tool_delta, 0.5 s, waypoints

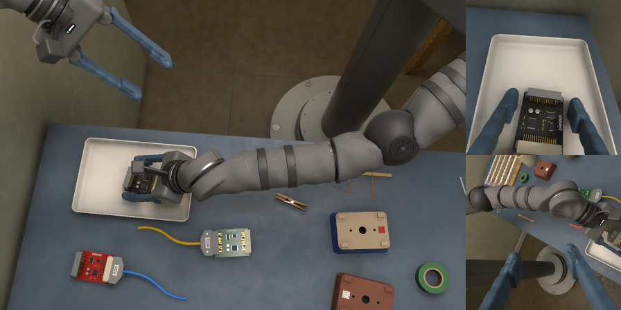R -145 640 345, 67 70 -25, -71 50 -49, 60. L -223 950 254, -68 71 17, 24 0 97, 70. Camera 975, -1 95 31, 100 1 0

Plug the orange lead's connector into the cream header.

R500500500500500500500 L513499484500500500520
